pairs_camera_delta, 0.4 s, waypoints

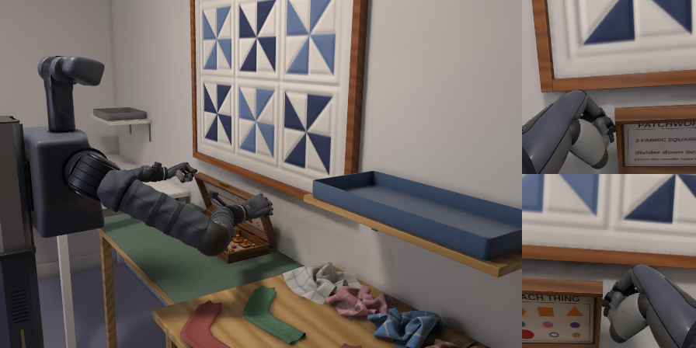R 8 127 1767, 31 33 89, 75 -66 -2, 0, tips 21 44 81, 17 47 124, 6 44 74, -10 40 66, -22 39 60. L -279 24 2186, 82 55 11, -44 75 -50, 0, tips 21 -44 80, 17 -48 125, 6 -44 75, -10 -40 66, -22 -39 60. Base. Camera 705, 1 -97 -23

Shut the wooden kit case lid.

R: position x=-16 y=+6 z=-4 rotation rx=-0.4 ry=-0.9 rz=+0.0 thumb thumb_x=+0 thumb_y=+0 thumb_z=+0 index index_x=+1 index_y=-4 index_z=-2 middle middle_x=+0 middle_y=+0 middle_z=+0 ring ring_x=+0 ring_y=+0 ring_z=+0 little little_x=+0 little_y=+0 little_z=+0 | L: position x=-9 y=+9 z=-10 rotation rx=-0.2 ry=+0.9 rz=+0.6 thumb thumb_x=+0 thumb_y=+0 thumb_z=+0 index index_x=+1 index_y=+8 index_z=-3 middle middle_x=+0 middle_y=+0 middle_z=+0 ring ring_x=+0 ring_y=+1 ring_z=+0 little little_x=+0 little_y=+0 little_z=+0 | base forward=+0 left=+0 turn_left=-0.1
